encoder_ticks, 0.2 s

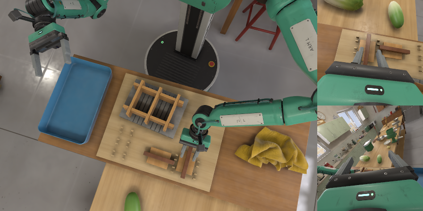R joints 20 25 8 124 -113 62 3, 605 -247 404, 76 65 -7, 58 -72 -38, 110. L joints 91 46 -125 109 27 -57 -76, 648 273 102, 67 10 -73, 15 -99 0, 40. Torso joints 726. Camera 700 180 1051, -19 -11 -97, -45 90 -2
2277,2328,2143,3457,767,2759,2086,110,3083,2571,626,3283,2353,1403,1184,40,726

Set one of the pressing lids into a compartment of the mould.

2276,2328,2144,3457,768,2758,2083,110,3059,2562,629,3236,2342,1429,1186,40,728
